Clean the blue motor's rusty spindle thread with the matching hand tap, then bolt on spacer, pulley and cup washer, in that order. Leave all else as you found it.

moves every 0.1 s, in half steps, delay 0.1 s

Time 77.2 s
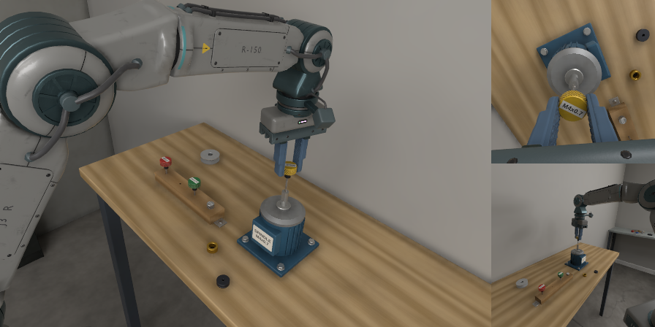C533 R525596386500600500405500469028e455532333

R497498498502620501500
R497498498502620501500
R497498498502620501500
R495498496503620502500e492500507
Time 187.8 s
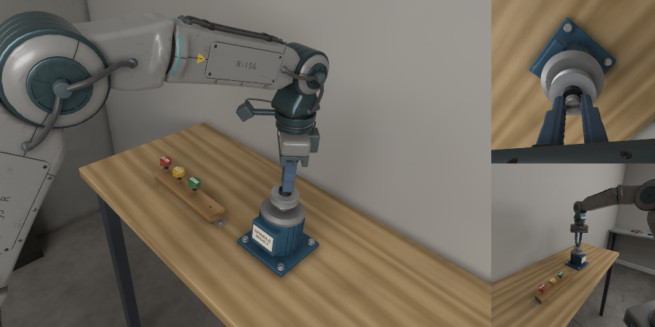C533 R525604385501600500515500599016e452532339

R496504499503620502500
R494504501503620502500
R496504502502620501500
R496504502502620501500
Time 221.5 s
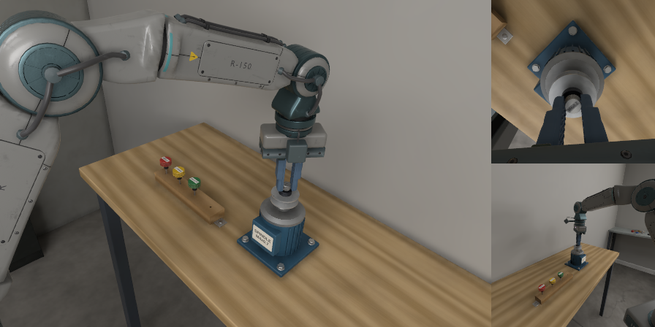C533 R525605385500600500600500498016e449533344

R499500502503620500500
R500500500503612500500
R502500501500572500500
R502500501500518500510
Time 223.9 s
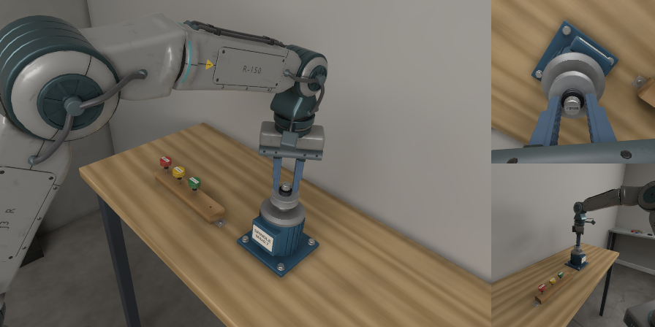C533 R525605385500600500400500501026e456533333

R501500498498380499500
R499500502498380499500
R499500502498380499500
R500500500498380499500
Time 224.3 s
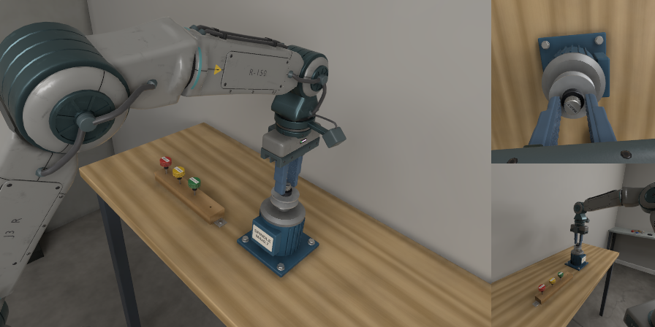C533 R525605385500600500436500423026e459533329

R500500500498380499500e518508476
R498500499500380497500
R500500497500380497500
R500500500498388499474
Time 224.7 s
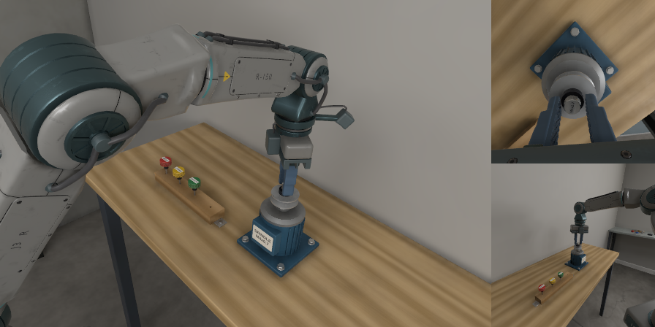C533 R525605385500600500520500402026e463535325

R500500500498428499500
hold
hold
hold
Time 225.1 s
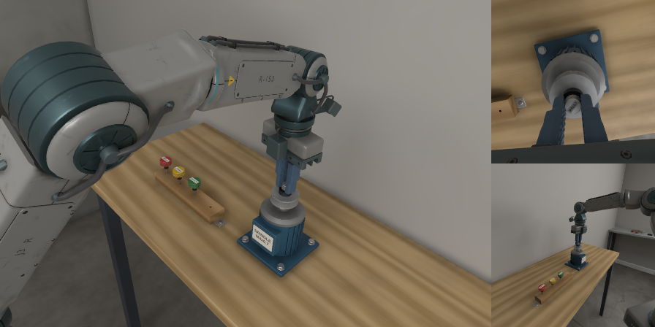C533 R525605385500600500559500419016e465536322

R500500500500500500500
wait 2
R500500500500550500500
R500500500502600501500
R500500500502620501500
R501500498503620502500e488496516
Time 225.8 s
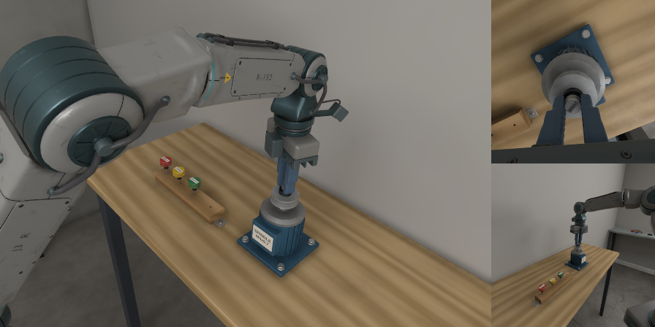C533 R525605385500600500527500404016e463535324

R501500498503620502500
R501500498502620501500
R501500498502620501500
R500500497502620501500
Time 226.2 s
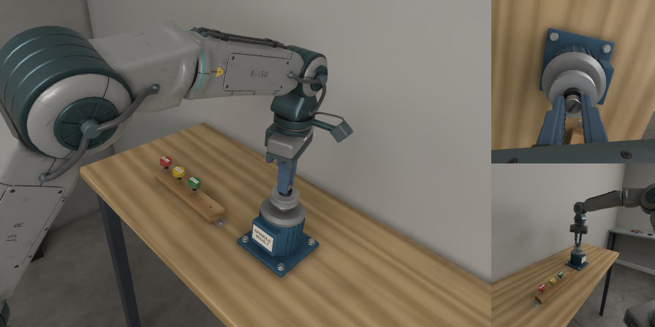C533 R525605386500600500442500418016e460534328

R500500497502620501500
R500500497502620501500
R500500497502620501500e492496511
R498500496502620501500
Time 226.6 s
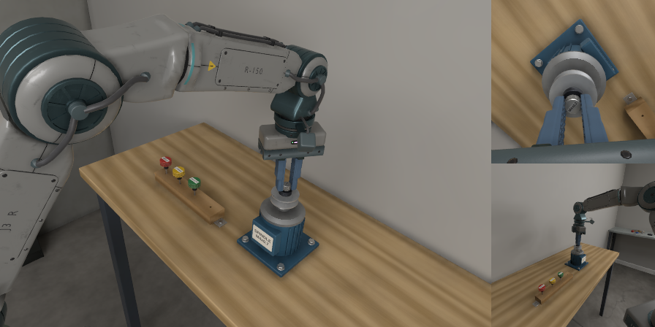C533 R525605386500600500400500493016e456533333

R498500496503620502500
R498500496502620504500
R498500496502620504500
R497500498500622503500
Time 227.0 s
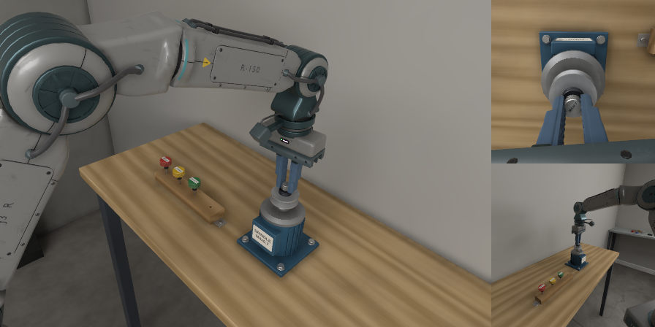C533 R525605386500600500432500573016e454532335

R497500498502622501500
R497500498503620502500e492500511
R497500498503620502500
R496500499503620502500
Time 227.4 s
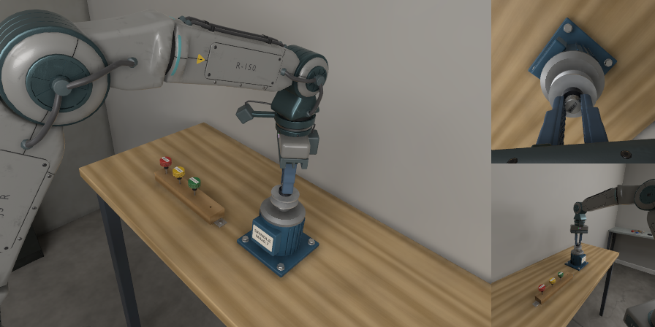C533 R525605385501600500515500599016e452532339

R497500500502620501500
R497500500503620502500
R497500500504620501500
R497500500503620500500e492500511
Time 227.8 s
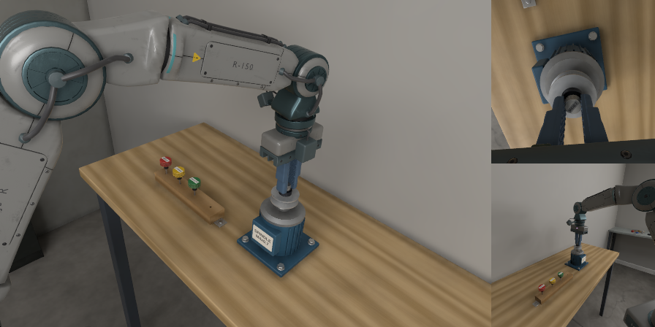C533 R525605385500600500586500551016e450532343

R499500502502620501500
R499500502502620501500
R499500502503620500500
R500498500503612500500
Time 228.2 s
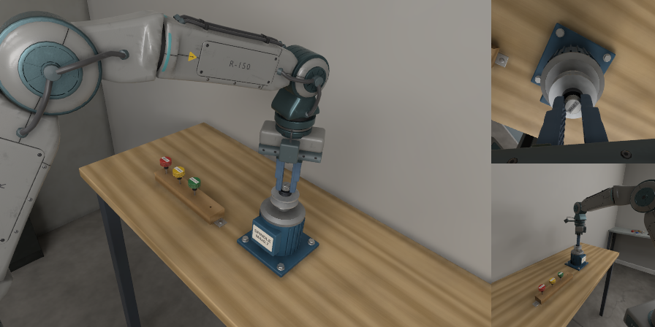C533 R525605385500600500594500465016e448533346

R502498501503570500500
R502498501500518500510
R502498501500456500500
R500500500498406499500
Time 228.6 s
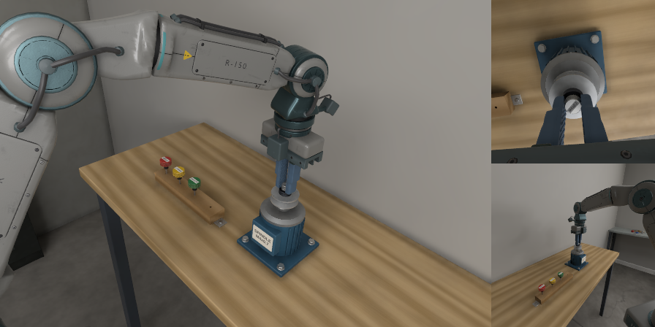C533 R525605385500600500564500423020e446533349

R500500497498382499500e511494476
R500500500498378499500
R500500500498380499500
R500500500497380500500
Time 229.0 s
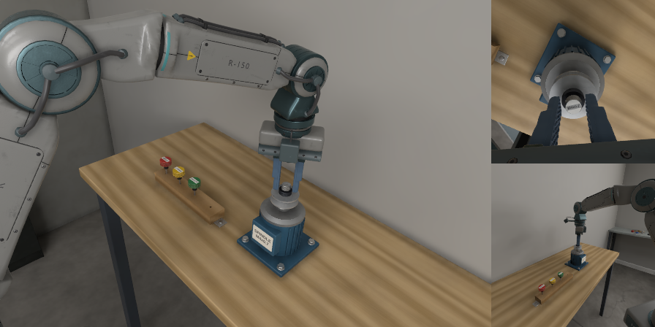C533 R525605385500600500600500490026e448532345

R500500500497380500500
R500500500498380499500
R497500500498380499500
R498498499498380499500e514500478
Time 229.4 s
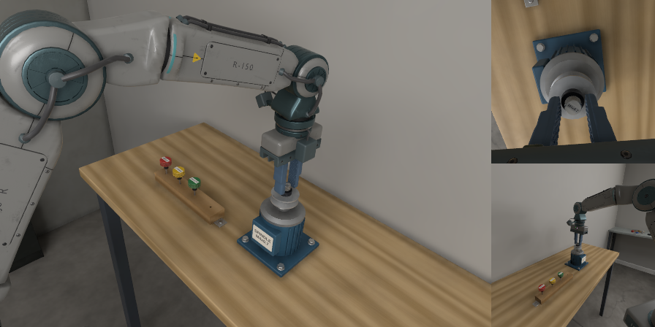C533 R525605385500600500570500571026e450532342

R500500500497380500500
R501500498498380499500
R499500502498380499500
R500500500498380499500
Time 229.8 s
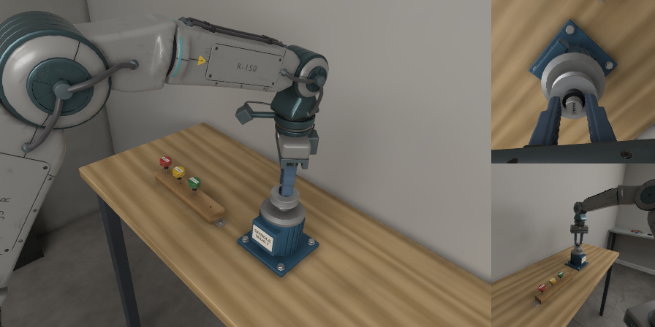C533 R525605385500600500489500599026e453532338

R500500500498380499500
R500500500498380499500
R500500500497380498500e514502481
R500500500497380498500
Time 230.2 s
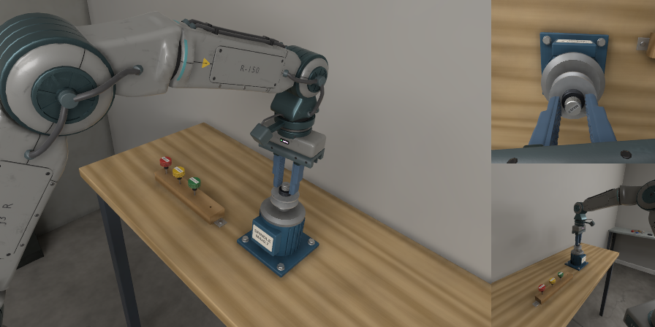C533 R525605385500600500416500554026e455532335

R500500500498380499500
R500500500498380499500
R501500498498380499500
R500500500498380499500
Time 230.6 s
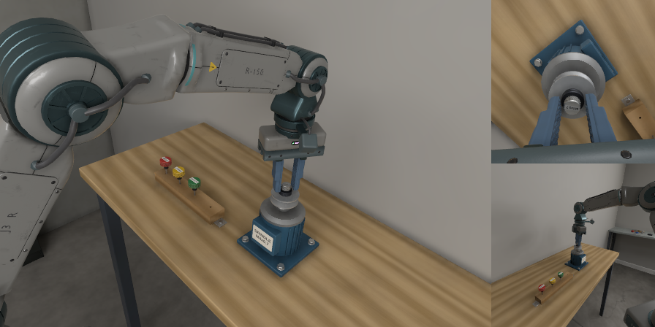C533 R525605385500600500405500469026e458533331

R500500500497378498500
R500500500498378499500e517506478
R500500500498380499500
R501500498498382499500
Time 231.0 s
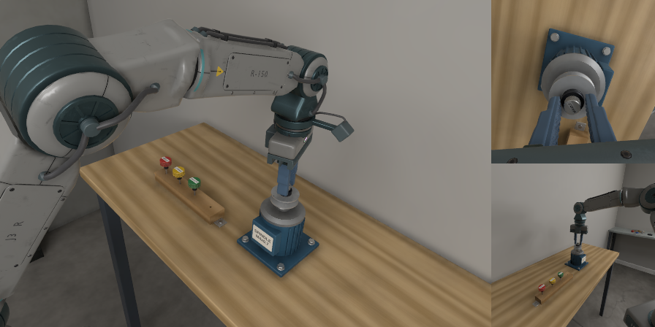C533 R525605385500600500466500406026e461534327

R497500500500380497500
R498500499500388497474e518510476
R500500500498430499500
R502500501500474500500
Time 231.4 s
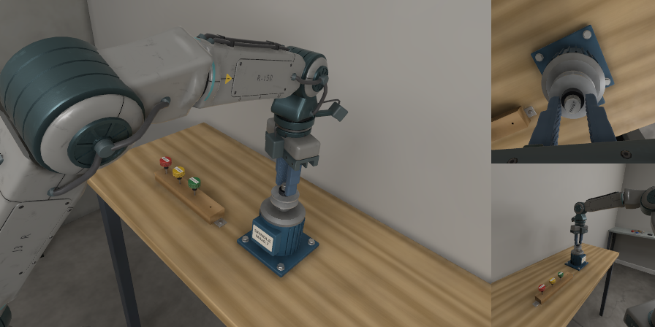C533 R525606385500600500549500413026e464536323

hold
hold
hold
R502500501500550500500
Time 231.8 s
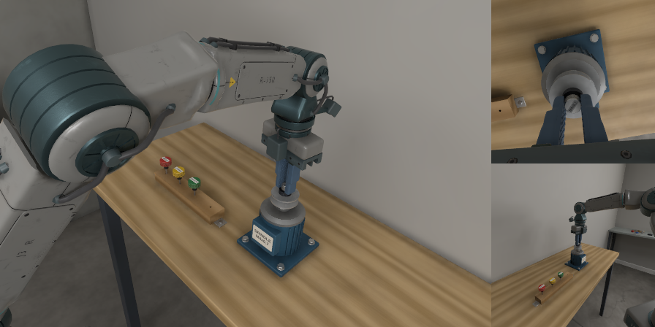C533 R525606385500600500559500419016e465536322

R502500501502600501500
R502500501502620501500
R503500500502622501500
R501500498502622501500
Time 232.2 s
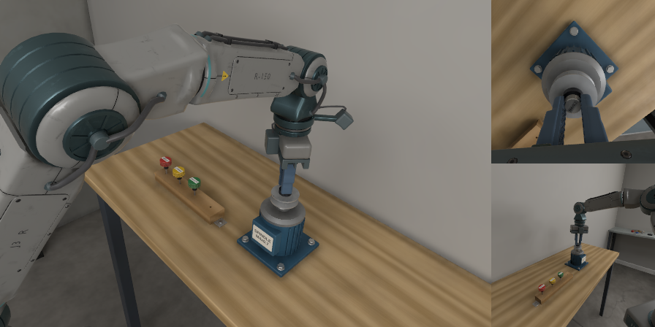C533 R525606385500600500495500400016e462535325

R501500498502622501500
R501500498503622502500e488494513
R502500497502622501500
R501500496502622501500
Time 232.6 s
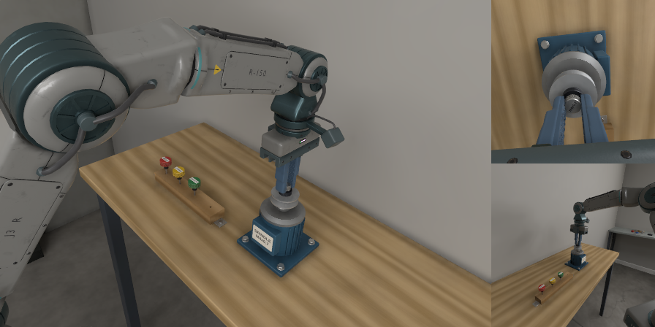C533 R525605386499600500419500441016e459534329

R501500496502622501500
R501500496502622501500
R498500496502622501500
R498500496500622503500e490498513
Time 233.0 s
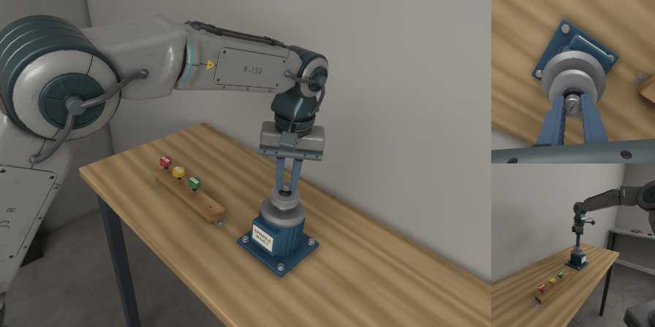C533 R525605386500600500403500526016e456533333

R498500496500622503500
R496500495500622503500
R496500495503622502500
R495500496503620502500
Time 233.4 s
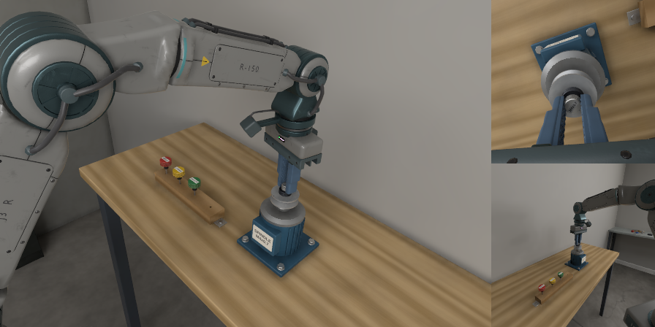C533 R525605386500600500460500592016e454532337

R497500498503620502500
R497500498502622504500e493502512
R496500499503622502500
R496500499502622501500
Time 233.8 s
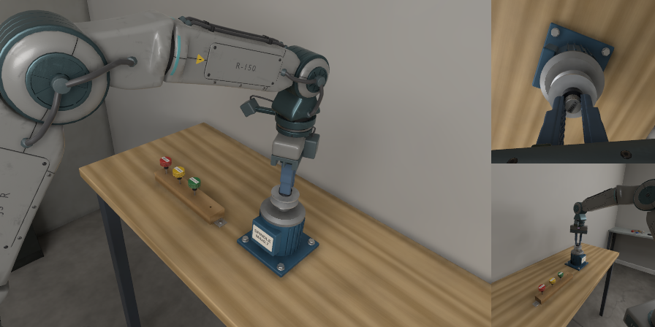C533 R525605385500600500546500589016e452532340

R497500500502620501500
R497500500504620501500
R497498500504620501500
R499498502502620501500e493502512
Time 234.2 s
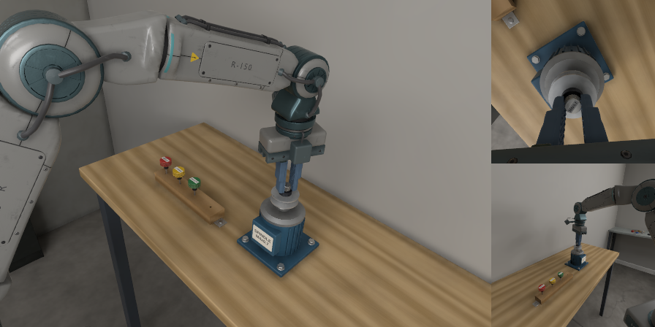C533 R525605385500600500598500520016e449532344

R499498502502620501500
R499498502503622500500
R500498503503614500500
R502498501503570500500
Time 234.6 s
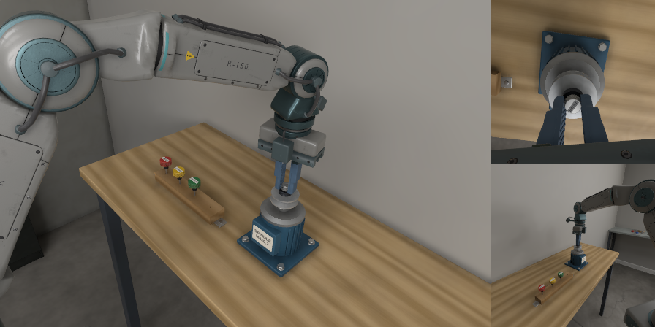C533 R525605385500600500577500436016e447533347

R502498501500518500510
R502498501500454500500
R502500501498406499500
R500500497498384499500
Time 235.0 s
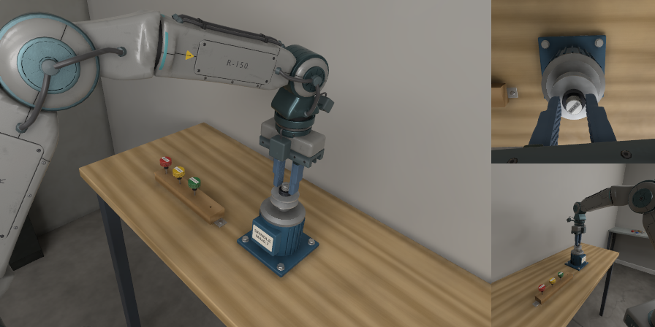C533 R525605386500600500579500439026e447533348

R500500500498380499500
R500500500498378499500e512496477
R500500500498380499500
R498500499497380500500
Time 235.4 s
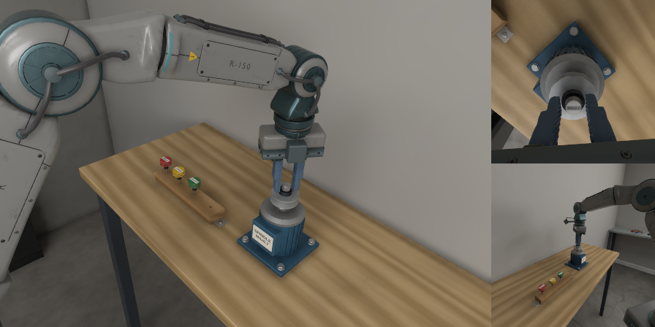C533 R525605385500600500597500523026e449532344

R499500502497380500500
R500500500498380499500
R501500498498380499500
R500498500498380499500
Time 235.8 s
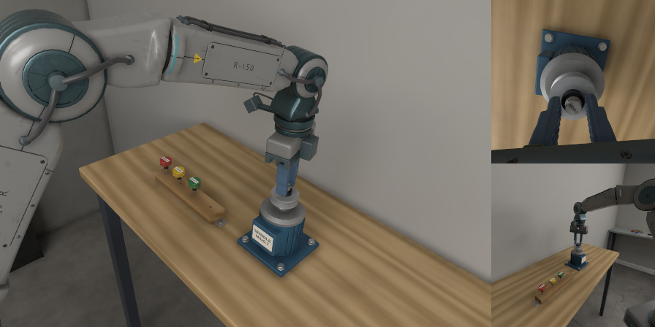C533 R525606385500600500543500590026e451532341

R500500500497380500500e516502479
R500500500497380500500
R501500498498380499500
R499500502498380499500
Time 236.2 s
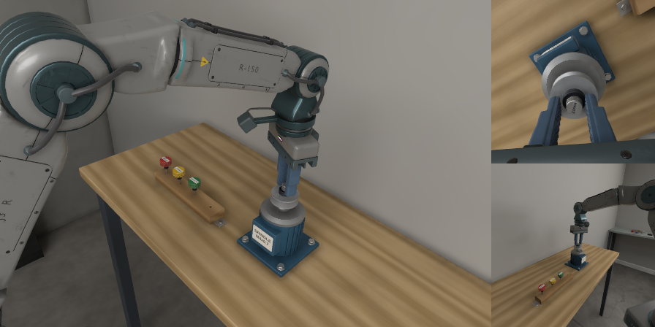C533 R525605385500600500457500590026e454532337

R498500499498380499500
R500500500498380499500
R500500500498378499500
R500500500498378499500
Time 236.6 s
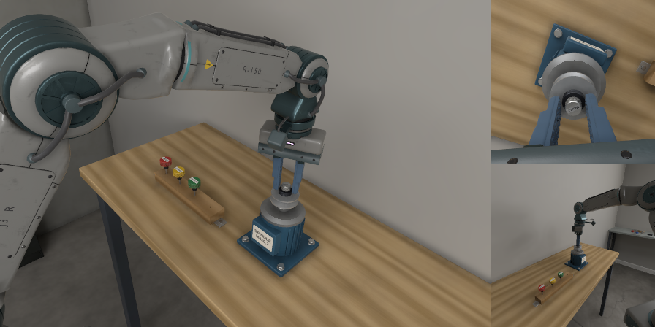C533 R525605385500600500403500523026e455532334

R500500500497380498500e516504479
R500500500497380498500
R500500500498380499500
R500500500498380499500
